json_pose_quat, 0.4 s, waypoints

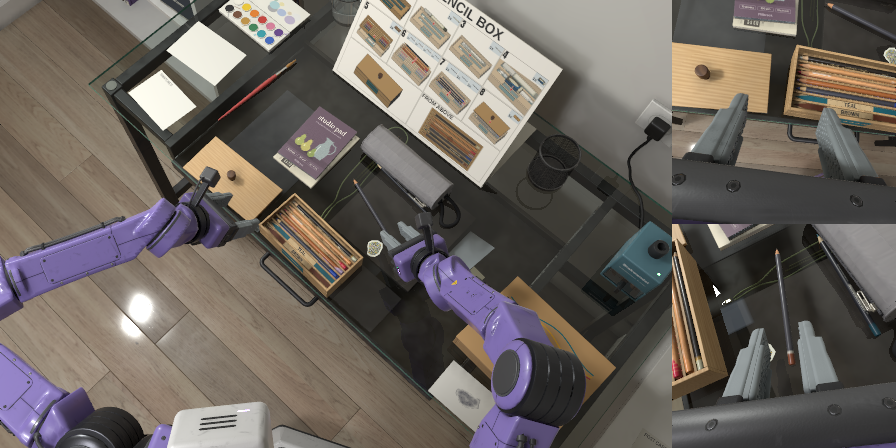R 602 -47 807, 53 56 -64, 73 -69 0, 28. L 524 237 879, 57 -30 -76, -46 -89 1, 63. Base. Camera 98 -81 2058, 36 11 -93, 31 -95 1
{"right": {"position": [0.602, -0.047, 0.807], "rotation": [0.167, -0.832, -0.359, -0.388], "gripper": 0.028}, "left": {"position": [0.524, 0.237, 0.879], "rotation": [0.084, 0.912, -0.222, 0.333], "gripper": 0.063}, "base": [0.000, 0.000, 0.000]}

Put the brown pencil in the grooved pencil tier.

{"right": {"position": [0.607, -0.044, 0.800], "rotation": [0.167, -0.833, -0.356, -0.388], "gripper": 0.022}, "left": {"position": [0.524, 0.238, 0.879]}}
